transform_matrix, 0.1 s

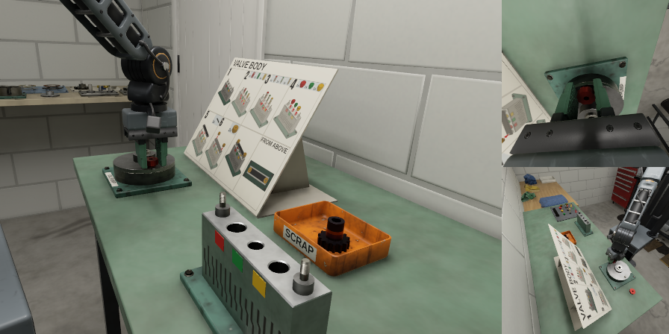R 449 163 66, 0 -1 -100, -98 18 0, 28. Camera 154 -492 297, 62 72 -33, 77 -64 4
matrix: -0.179 -0.984 -0.002 0.449 -0.984 0.179 -0.006 0.163 0.006 0.001 -1.000 0.066; gripper: 0.028

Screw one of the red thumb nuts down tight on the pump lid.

matrix: -0.654 -0.756 -0.004 0.446 -0.756 0.654 -0.003 0.165 0.005 0.001 -1.000 0.066; gripper: 0.022
